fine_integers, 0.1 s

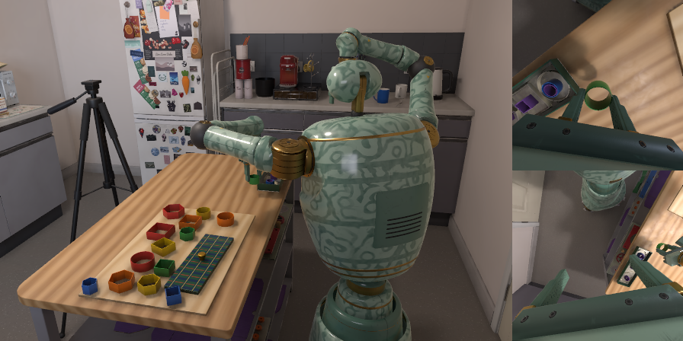R 387 -140 394, 0 0 -100, 0 100 0, 110. L 522 185 81, 0 0 -100, -17 98 0, 44. Base. Camera -890 733 695, 87 -34 -36, -37 -93 -2
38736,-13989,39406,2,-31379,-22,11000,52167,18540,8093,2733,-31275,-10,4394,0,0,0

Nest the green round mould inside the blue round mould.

38736,-13997,39399,2,-31373,-39,11000,54632,13779,7934,2728,-31365,79,3805,-4,4,-1
